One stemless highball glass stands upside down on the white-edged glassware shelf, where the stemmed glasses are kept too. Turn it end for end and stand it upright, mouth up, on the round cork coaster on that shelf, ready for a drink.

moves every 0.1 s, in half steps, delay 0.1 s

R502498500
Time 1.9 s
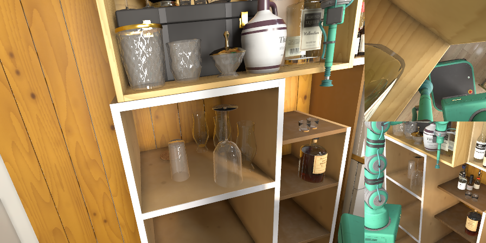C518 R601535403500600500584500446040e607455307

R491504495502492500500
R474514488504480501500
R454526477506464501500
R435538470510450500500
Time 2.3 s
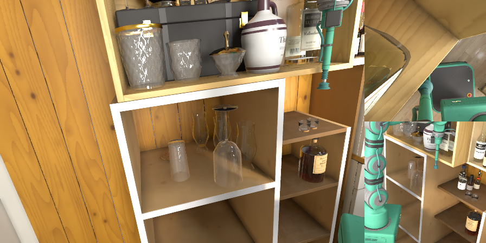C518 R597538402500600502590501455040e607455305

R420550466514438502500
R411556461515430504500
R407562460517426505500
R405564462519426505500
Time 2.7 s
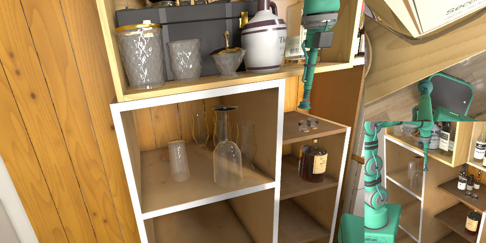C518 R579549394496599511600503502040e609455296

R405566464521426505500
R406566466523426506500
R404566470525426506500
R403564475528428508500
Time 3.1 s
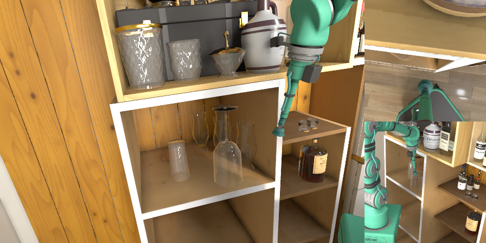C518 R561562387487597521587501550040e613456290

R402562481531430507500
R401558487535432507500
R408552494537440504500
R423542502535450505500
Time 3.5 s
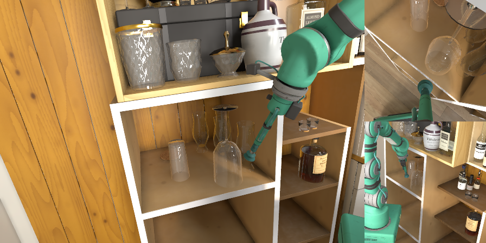C518 R536578382469589532545484588040e612457294

R432532505533458505500
R445526509531466503500
R457518511526474500500
R465512510522480501500
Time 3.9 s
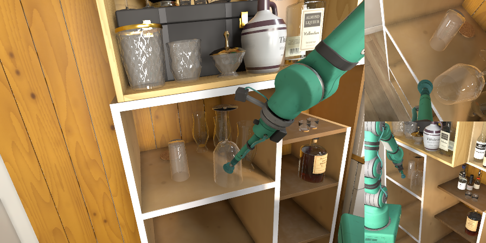C518 R524584383458581540521465591040e606458301

R465512508522482501500
R467512507524484500500
R463514512530480497500
R457516523541476493500
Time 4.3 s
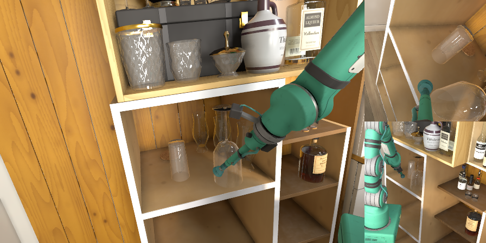C518 R516588386452573549506447585040e600459307

R454518531551474492500
R461518532555474487500
R468514531556478485500
R476508528558480483500
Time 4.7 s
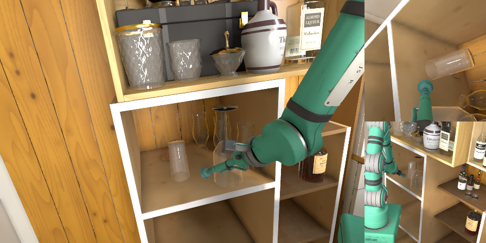C518 R506592393447557563485421559040e586463316

R484504525562482480500
R489502520559484479500
R492500511555488477500
R495496505546490481500
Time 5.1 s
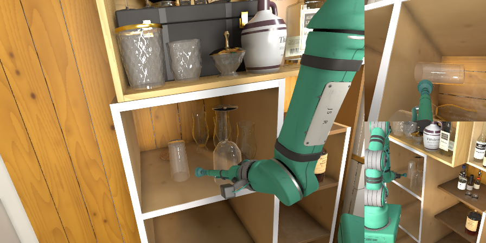C518 R502594398446536576465408519040e570473324

R498496502534492487500
R500498500521496493500
hold
R502496500502500500500
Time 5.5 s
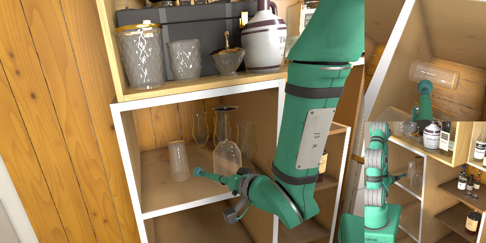C518 R501594398445524580456410497040e562481327

Re522508486
Re520508489
hold
hold
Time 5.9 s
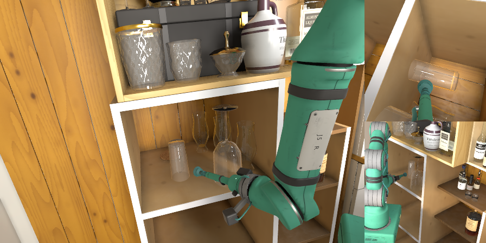C518 R502594398445524580456410497040e563482325

R502498500
hold
hold
R504496499
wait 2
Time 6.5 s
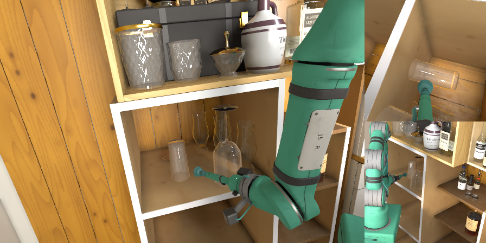C518 R502594398445524580456410497040e564482325

hold
R492500513507500503460
R480500527511500508500
R473504537516500512500
R470502541518498511500
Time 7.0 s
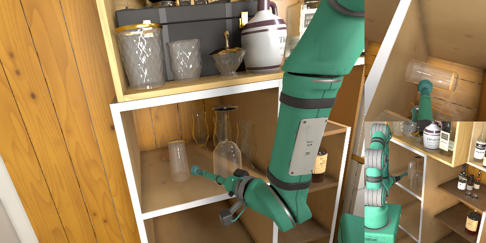C518 R499594402444518581459409492040e561485328

R472502541516498512500
R476500538514500510500
R480500529509500507500
R485498523
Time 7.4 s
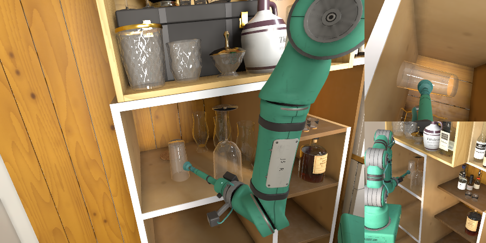C518 R492595411443504582466408482000e554497335

R491496518
R492498513
R495498509
hold
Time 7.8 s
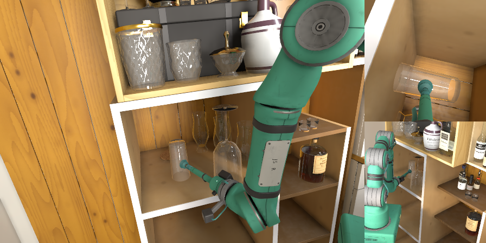C518 R490595414443503582467408481000e553499338

hold
hold
hold
R499498504
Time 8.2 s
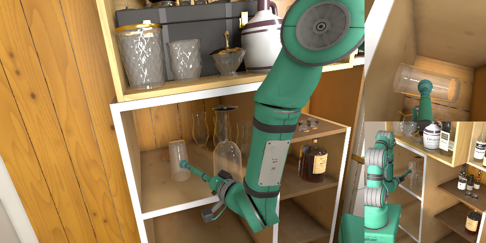C518 R490595414443504582467408481000e553499338

hold
hold
hold
R502498502500500500530
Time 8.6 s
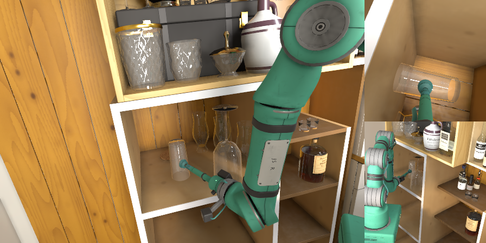C518 R490595415443504582467408481000e553499338

hold
hold
hold
hold
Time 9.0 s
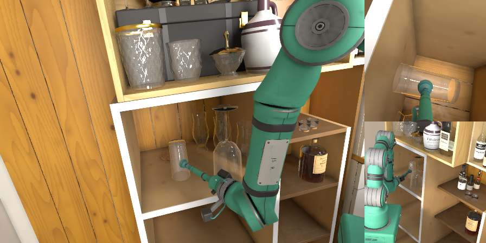C518 R490595415443504582466408481040e553499338

hold
R502498498
R503498495
R507498493
R511498490
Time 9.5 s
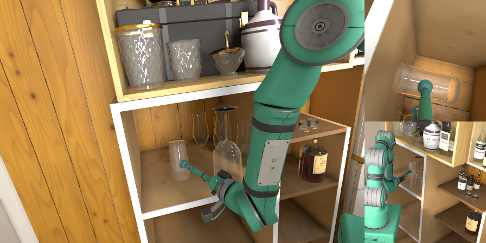C518 R490595414443504582466408481040e553499338

R511498494500500500460
R506498501
R499498508
R494498513
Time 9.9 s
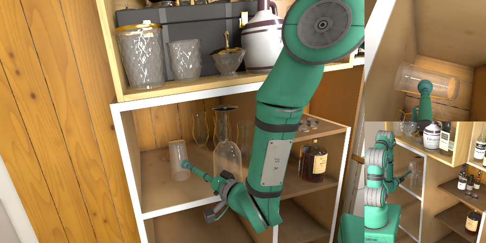C518 R491595414443504582466408481040e554498338

R494498511
hold
hold
hold
R501486504500500502500
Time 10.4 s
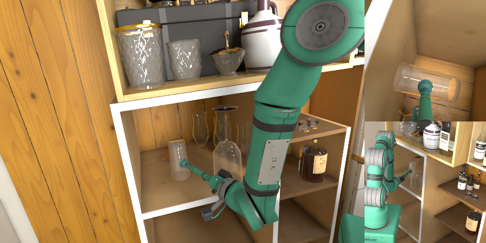C518 R490595415443504582466408481000e553499339

R499476504497502505500
R495468509487504520500
R492466511477506536500
R489466518470508551500
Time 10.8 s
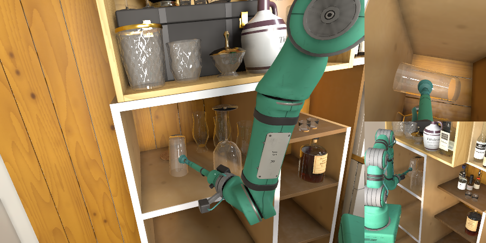C518 R489590417445504583476404488000e555496337

R488466524463512562500
R488470528462512567500
R487472530462512569500
R487478534464512570500
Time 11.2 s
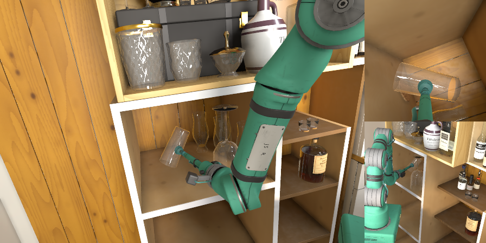C518 R486584422451502587522404515000e556494334

R486480537466510570500
R486484537466508570500
R488486538469508572500
R488490540471508573500
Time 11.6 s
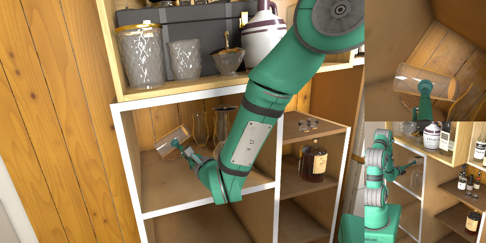C518 R483580429457501590569436533000e556495334

R488492542471506573500
R490494542471504573500
R490498542471502573500
R488500542473502573500
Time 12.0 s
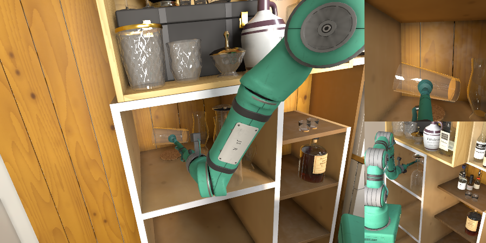C518 R480579438462498592592490538000e554500337

R490504542473502573500
R492510542473500575500
R492512542473498575500
R492520542473498575500
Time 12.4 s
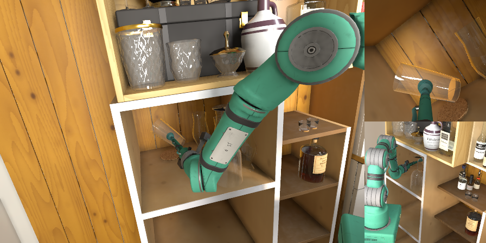C518 R478581447464497593581548533000e553506340

R494520539475496573500
R497524531477496562500
R499520522480496552500
R500516514487498534500
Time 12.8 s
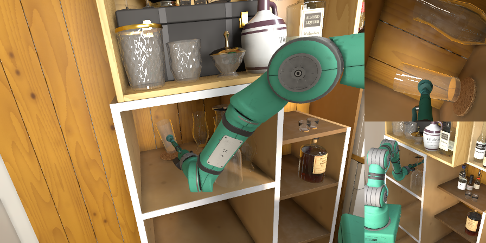C518 R476586455464496593546586522000e552514345

R502514510493500517500
R501508504497500509500
hold
hold
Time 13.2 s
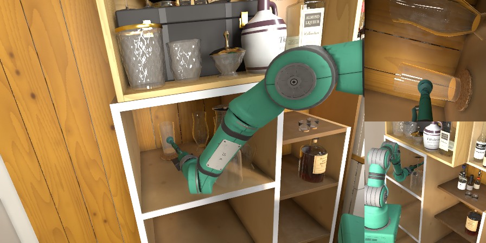C518 R476588456464496593534592517000e551517346

hold
hold
hold
R504498501
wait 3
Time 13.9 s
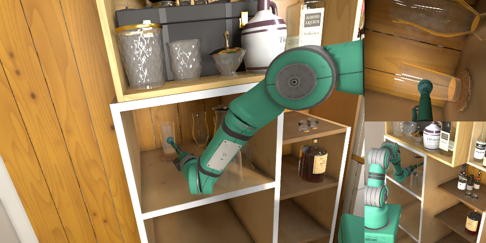C518 R476589456464496593534592517000e551518346

R503504504
R503510506
R503514506500500498500
R500512502
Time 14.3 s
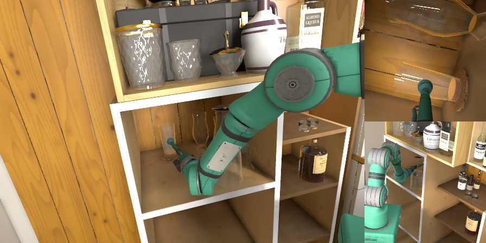C518 R476591457464496593535592517000e551519347

hold
hold
R502506502500500500530
hold
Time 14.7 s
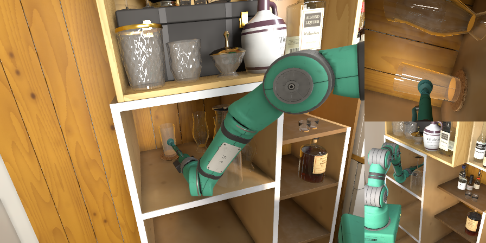C518 R476591457464496593535592517000e551519347

hold
hold
R502502500
hold
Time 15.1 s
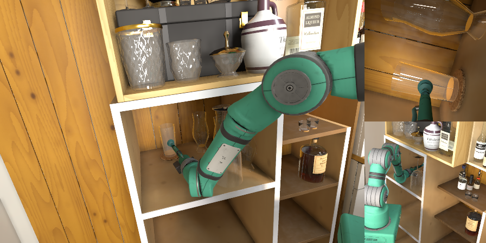C518 R476592457464496593535592517040e551520347

hold
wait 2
R504496497
R505494493
R509490480
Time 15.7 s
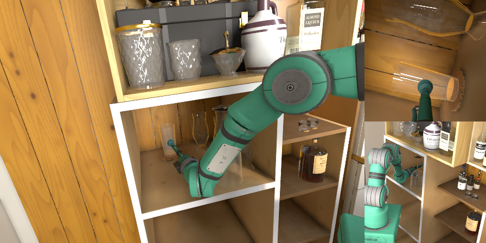C518 R476592457464496593535592517040e551520347

R514488463
R525490439
R532490420
R536490409
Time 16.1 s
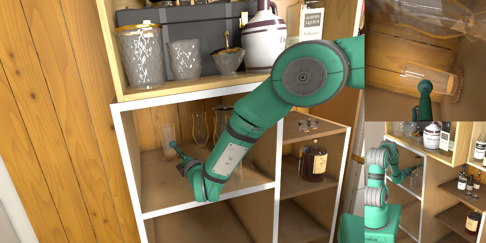C518 R480590447464497593535592517040e553515343

R538492409
R533494424
R524496446
R512496472
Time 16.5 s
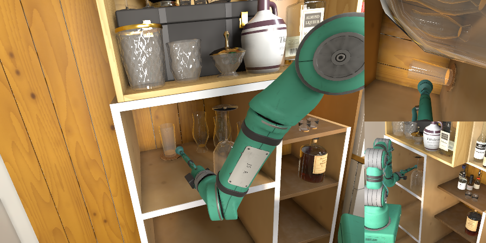C518 R487589430463497593535592517040e557509333

hold
hold
hold
hold
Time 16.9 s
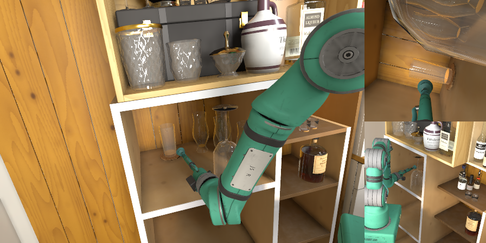C518 R488589427464496593535592517040e557508331

hold
hold
hold
hold
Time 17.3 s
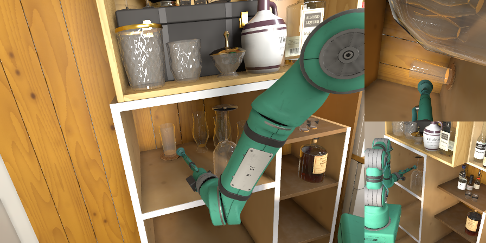C518 R488589427464496593535592517040e557508331

hold
hold
hold
hold
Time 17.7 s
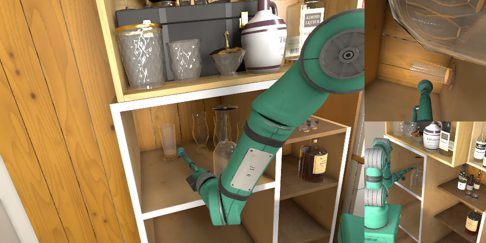C518 R488589427464496593535592517040e557508331

done
